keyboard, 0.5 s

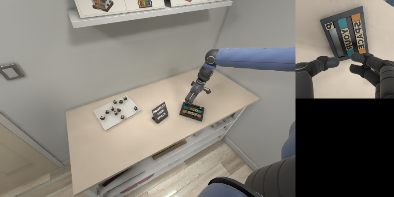R 319 709 699, -11 99 7, -68 -2 -74, 24, tips 0 -24 159, 15 23 161, -15 22 160. Camera 809, 0 70 71, 100 1 0

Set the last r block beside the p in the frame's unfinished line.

> a118 r54 w16 i1 e15 j1
